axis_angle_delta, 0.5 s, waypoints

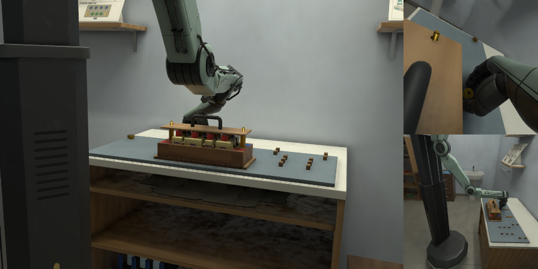R 501 447 32, 0 0 -100, -19 98 0, 36, tips 19 28 149, 31 84 150, 8 84 150, -13 48 80. Base. Camera -251 -663 327, 56 80 -19, 82 -57 3

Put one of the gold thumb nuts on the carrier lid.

position: 0.0 0.0 0.0; rotation: 0.16 -0.90 -0.40 0.1; gripper: 2.5; thumb: 0.1 0.6 0.0; index: 0.0 -0.7 0.0; middle: 0.0 -0.6 0.0; ring: 0.0 0.0 0.0
base: 0.0 0.0 0.0
